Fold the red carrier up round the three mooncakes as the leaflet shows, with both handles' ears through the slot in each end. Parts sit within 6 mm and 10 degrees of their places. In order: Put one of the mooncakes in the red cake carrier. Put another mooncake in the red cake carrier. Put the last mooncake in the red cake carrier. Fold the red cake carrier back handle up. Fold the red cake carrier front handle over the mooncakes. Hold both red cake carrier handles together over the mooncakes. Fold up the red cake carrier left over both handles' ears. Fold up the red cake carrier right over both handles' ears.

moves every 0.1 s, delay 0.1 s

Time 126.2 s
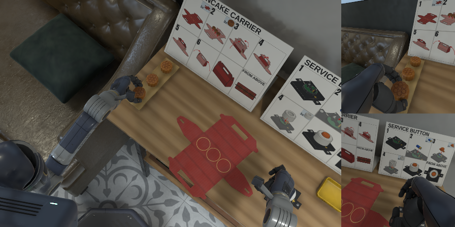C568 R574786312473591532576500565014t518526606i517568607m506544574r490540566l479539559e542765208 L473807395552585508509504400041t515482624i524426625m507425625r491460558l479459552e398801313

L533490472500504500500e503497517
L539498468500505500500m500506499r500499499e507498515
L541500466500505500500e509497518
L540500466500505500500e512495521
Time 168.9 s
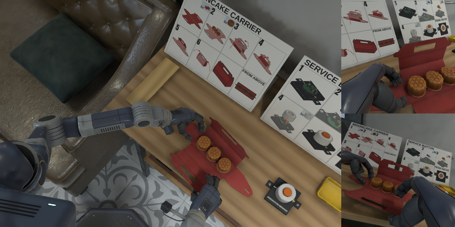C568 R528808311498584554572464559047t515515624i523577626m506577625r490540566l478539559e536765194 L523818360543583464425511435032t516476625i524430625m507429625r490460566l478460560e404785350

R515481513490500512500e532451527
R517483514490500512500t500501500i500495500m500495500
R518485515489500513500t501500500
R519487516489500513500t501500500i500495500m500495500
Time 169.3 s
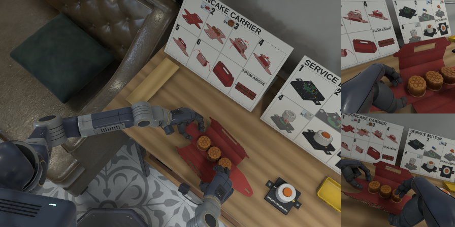C568 R535799316483590540576486563045t515516624i523576626m506576625r490540566l478539559e550745206 L524818360543583464425511435032t516476625i524430625m507429625r490460566l478460560e404785350

R519490516490500512500t500501500i500495500m500495500
R518494516491501511500t500501500i500495500m500495500e504464527 Le501502497
R517496515492501510500t500501500i500494500m500495500
R516498513493500509500i500494500m500495500
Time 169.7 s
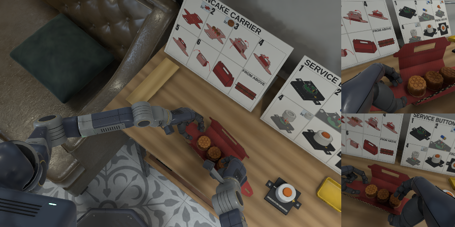C568 R542795323466590526577510563039t515515625i523569626m506569625r490540566l478539559e555724219 L524818360543583464425511435032t516476625i524430625m507429625r490460566l478460560e404785350

R514500511494500508500i500494500m500495500
R510501509495500506500i500494500m500495500
Ri500494500m500495500 Lt493504499
Ri500494500m500495500
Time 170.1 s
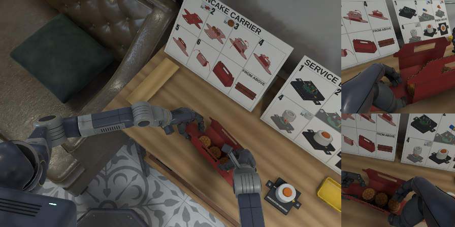C568 R548795328456588519575524562033t515515625i523562626m506563625r490540566l478539559e555724226 L524818360543583464425511435032t516476625i524430625m507429625r490460566l478460560e404785350

Ri500494500m500495500
Ri500494500m500495500
R500500500i500494500m500494500
Rm500494500 Lt493504501
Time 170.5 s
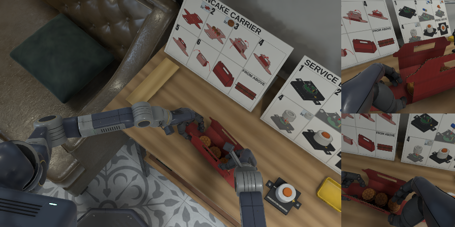C568 R548795328455588518574526562025t515515625i524554626m506556626r490540566l478539559e555724226 L524818360543583464425511435032t516477623i524430625m507429625r490460566l478460560e404785350

Rt501510499i499497498m500498498r500500499
Rt501520497i498494497m499496497r500500497l501500498 Lt493503501
R500500501t502529493i497490495m499493494l501500497
Rt502526492i498490495m499491495r500500497
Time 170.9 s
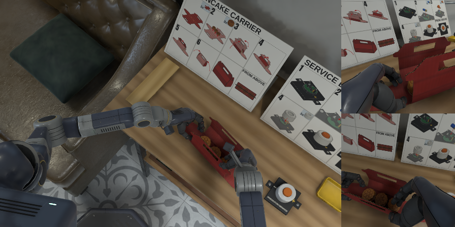C568 R548795328455588518574525562011t515523624i522548624m506551624r490540565l479539559e555724226 L524818360543583464425511435032t516476624i524430625m507429625r490460566l478460560e404785350

Rt502520493i498492496m499492496r500500497l501500497
R500500500t502518494i497488495m499492498r500500497
Rt502519494i496488495m500491497r500500497l500500498
R500501500500500501500t502520493i497487494m501491496r500500497l500500498
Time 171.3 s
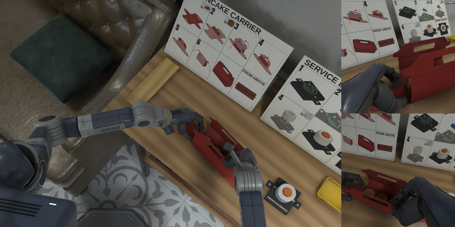C568 R548795329455588518575525562000t515533622i521545623m504546622r490540561l479539555e555724226 L524818360543583464425511435032t516476624i524430625m507429625r490460566l478460560e404785350

R501503502499500502500t502523492m500490496l500500498
R503505504497499503500t502524491i496490495r500501498l500501498e500503508
R504506505496499504500e500504512 Le501500497
R504508505496499504500
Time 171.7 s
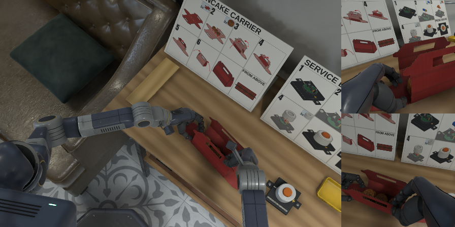C568 R549795329453587516573529562000t516532623i523543623m506543623r491540558l479540553e555725228 L524818360543583464425511435032t515476624i524430625m507429625r490460566l478460560e404785350

R503509504496499504500r499501499l500501499
R502510503496499504500 Lt493504500
R500512501496499504500
R499514500496500504500r500501499l500501499
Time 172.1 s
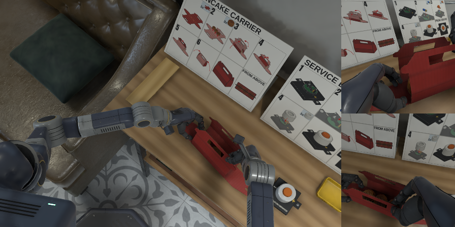C568 R552797331447584511571536561000t516532623i522543623m506543623r490541557l478541552e555727232 L524818360543583464425511435032t516476624i524430625m507429625r490460566l478460560e404785350

R499513501496500504500
R500511501496500504500
R500510501496500504500m499492495r500502499
R500509502497500503500
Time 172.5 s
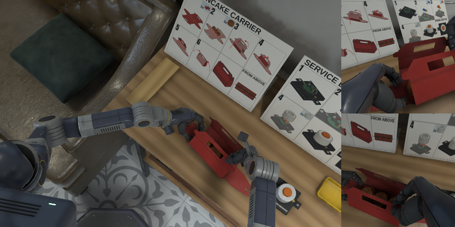C568 R552801331441581506568545558000t516532623i522544623m506543623r490542556l478542551e554731236 L524818360543583464425511435032t516477624i524430625m507429625r490460566l478460560e404785350

hold
R499503500
R498502500500500500500
hold
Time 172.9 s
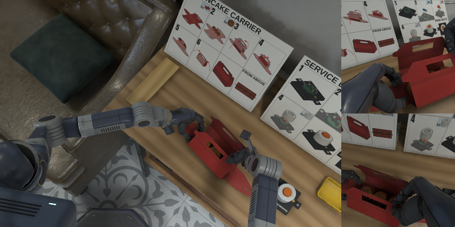C568 R552803332439579504566548557000t516532623i522544624m505542623r490543555l478542551e554733238 L524818360543583464425511435032t515477624i524430625m507429625r490460566l478460560e404785350

hold
R496498498505500494500t501519494i497491496m499494496
R493494495509500488500t500508498i499497498m500497498e504484480
R494493495511500487500t500499500i499501500m500501500 Le501503500
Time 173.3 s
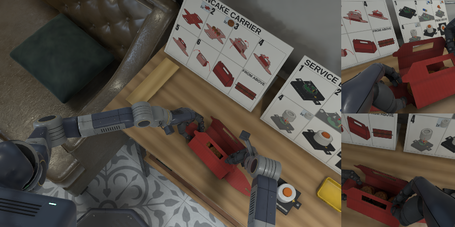C568 R552803331441581506568545558000t516532623i523544623m506542623r490543555l478542551e554732236 L524818360543583464425511435032t516477624i524430625m507429625r490460566l478460560e404785350

R497494498512500487500t500498500i499502501m499502500
R500494500512500487500t499497500i499502501m499503500
R500495500511500487500t499497500i500503500m500504500
R500495500511500487500t499489500i501520501m500515501r500499502l500499501
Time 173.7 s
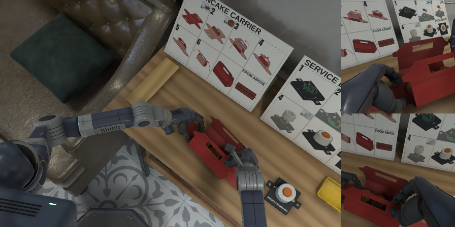C568 R551800331459589520574520564002t517529623i523547625m505545623r490543555l478542551e555725228 L524818360543583464425511435032t515476624i524430625m507429625r490460566l478460560e404785350

R499495499511500487500t499479500i501525500m500527502r500498506l501498505 Lt494504501
R499496499511500487500t499471499i501531499m500533502r500498504l500498504
R500496500512500487500t499466497i500525500m500532501r500498507l501498506
R501497500512500487500t500471496i500521500m501521500
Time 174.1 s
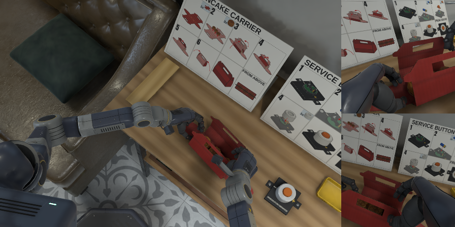C568 R552798331477591535576494565049t516508624i523572625m506572625r490541560l478540554e555729222 L524818360543583464425511435032t516476624i524430625m507429625r490460566l478460560e404785350

R501497499511500487500t501492500r500499505l501500504
R500497499511500487500t500506503r500500502l500500502
R500496500511500488500t499511503e485541484
R501497500507500492500t499509502
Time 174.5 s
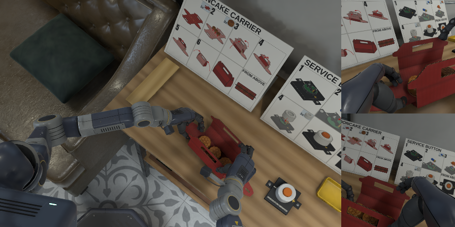C568 R552796331494586551572469562091t516486622i523593625m507592625r490540566l479539559e551748213 L524818360543583464425511435032t516476625i524430625m507429625r490460566l478460560e404785350

R502499501503500496500t499507501
R503499502
R503499501 Lt493505500
R502499501
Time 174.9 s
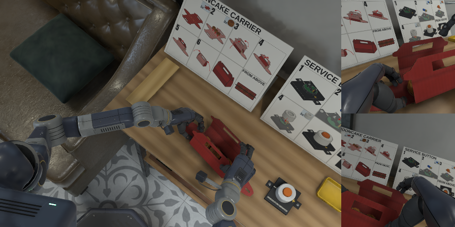C568 R553795332500583556569459560083t515495624i523593625m507592625r490540566l479539559e548755210 L524818360543583464425511435032t516476625i524430625m507429625r490460566l478460560e404785350

R502499501
R503499501t499500500
R502498502
R502498502t499499500
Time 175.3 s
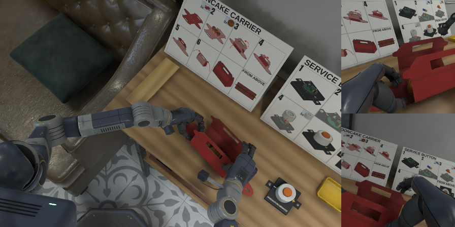C568 R555795332500583556569459560082t515496625i523593625m507592625r490540566l479539559e549754211 L524818360543583464425511435032t516477625i524430625m507429625r490460566l478460560e404785350

R502499501
R502499501
R503499501
R503499501t500501501
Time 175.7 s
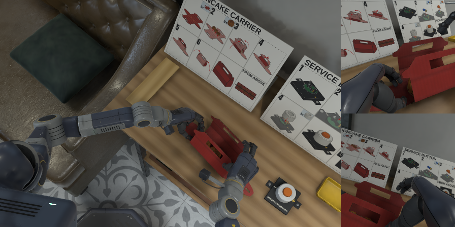C568 R555794333500583556569459560084t514494624i523593625m507592625r490540566l479539559e549753211 L524818360543583464425511435032t516477625i524430625m507429625r490460566l478460560e404785350

R503499501499500501500
R503501502495500505500
R503504503491500510500t500501500
R503506504490500512500e513451523
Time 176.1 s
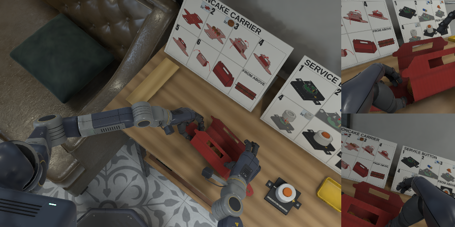C568 R557794334497585553570464561084t515494625i523593625m507592625r490540566l479539559e551748213 L524818360543583464425511435032t516476624i524430625m507429625r490460566l478460560e404785350

R503506503489500513500e509449527
R503506502489500513500e505449528 Lt494505499e501500497
R502505502490500511500t500499500i500496500m500496500e500453529
R499502500494500506500i500495500m500495500e499475516
